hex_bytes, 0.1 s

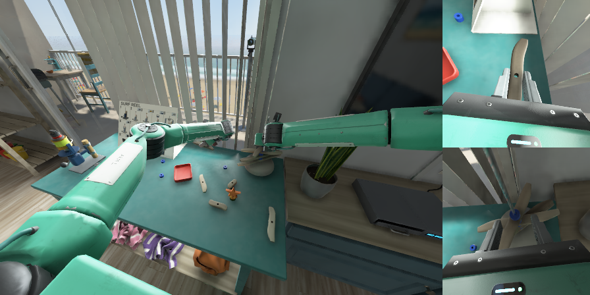R 204 415 563, 12 69 71, 99 0 -17, 52. L -112 522 710, -64 69 34, 48 1 88, 24. Base. Head 17 36. Camera 598, 0 61 79, 100 1 0

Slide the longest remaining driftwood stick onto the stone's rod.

74F89776780080080086180981771F74A8098A4FFF800800800800800
